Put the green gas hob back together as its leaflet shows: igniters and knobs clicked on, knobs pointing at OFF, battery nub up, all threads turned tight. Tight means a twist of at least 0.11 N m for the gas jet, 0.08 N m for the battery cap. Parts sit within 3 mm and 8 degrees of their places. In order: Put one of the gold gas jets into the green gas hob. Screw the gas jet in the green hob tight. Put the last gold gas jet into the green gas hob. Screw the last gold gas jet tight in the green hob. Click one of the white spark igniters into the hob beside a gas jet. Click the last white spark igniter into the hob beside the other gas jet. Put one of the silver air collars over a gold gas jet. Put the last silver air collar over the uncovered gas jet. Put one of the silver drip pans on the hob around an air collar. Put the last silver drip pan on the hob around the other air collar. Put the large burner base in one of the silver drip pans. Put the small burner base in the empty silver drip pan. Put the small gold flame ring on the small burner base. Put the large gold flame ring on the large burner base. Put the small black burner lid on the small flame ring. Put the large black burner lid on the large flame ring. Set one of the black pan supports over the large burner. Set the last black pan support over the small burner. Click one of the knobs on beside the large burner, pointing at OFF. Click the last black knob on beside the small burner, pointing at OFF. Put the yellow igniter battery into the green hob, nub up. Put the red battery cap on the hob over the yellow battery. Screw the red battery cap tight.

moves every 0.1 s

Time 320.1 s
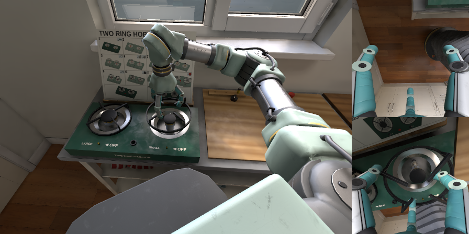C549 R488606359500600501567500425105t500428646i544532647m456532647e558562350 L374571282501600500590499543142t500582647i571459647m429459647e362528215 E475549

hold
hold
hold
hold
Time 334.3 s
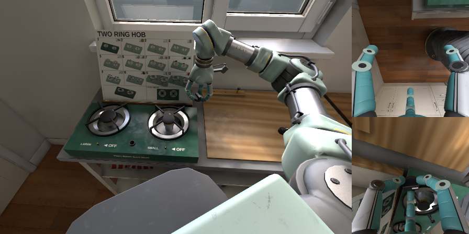C549 R519609374500600501477501403029t500479646i520512645m480513646e581565343 L372571281500600500590500543142t500582647i571459647m429459647e360529214 E475549

R427499463500467501500
R427498463500467501500
R428498463500468501500
R428498462499468500500
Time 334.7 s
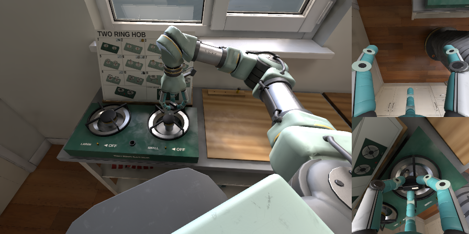C549 R492609361500600501517501402029t500479646i520511645m480513646e560564349 L372571281500600500590500543142t500582647i571459647m429459647e360529214 E475549

R428499463499470500500
R427499463500471501500
R428499463500473501500e427499495
R428498463500475501500e428498490
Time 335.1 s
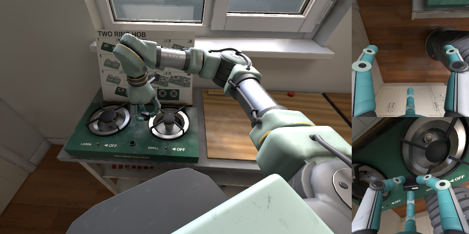C549 R466609347500600500552500414029t500479646i520511645m480513646e535562350 L372571281500600500590500543142t500582647i571459647m429459647e360529214 E475549

R428499463500477501500e426498484
R429499463500480501500i475487486m526482483e429496479
R434500465500486501500e433497475
R441502469500491501500e441499473
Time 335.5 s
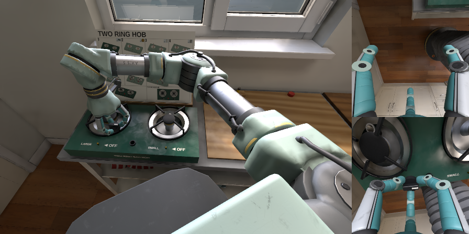C549 R440609334500600500572500430029t500479646i519512645m479513646e509561343 L373571281500600500590500543142t500582647i571459647m429459647e360529214 E475549

R452504475
R464505481
R480505489
hold
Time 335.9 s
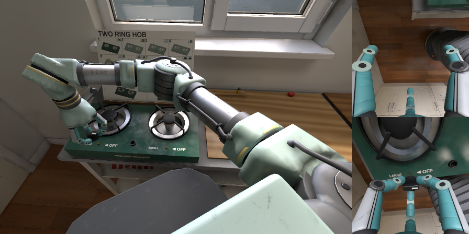C549 R425611327500600500574500433029t500479646i519512645m479513646e495561335 L373571281500600500590500543142t500582647i571459647m429459647e360529215 E475549

hold
hold
hold
hold
hold
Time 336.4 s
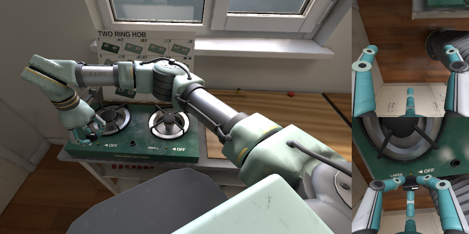C549 R425611327499600500574500433029t500479646i519512645m479513646e495561335 L373571281500600500590500543142t500582647i571459647m429459647e360529214 E475549

R503498499
hold
hold
R502499499
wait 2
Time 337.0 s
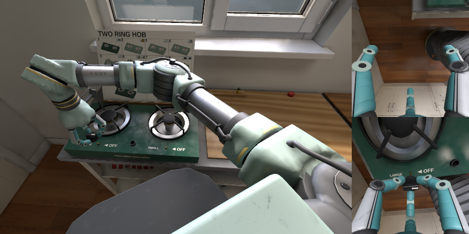C549 R425611327499600500574500433029t500479646i519512645m479513646e495561335 L373571281500600500590500543142t500582647i571459647m429459647e360529214 E475549

hold
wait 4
R502508501
R502518501499499501500
R502525501
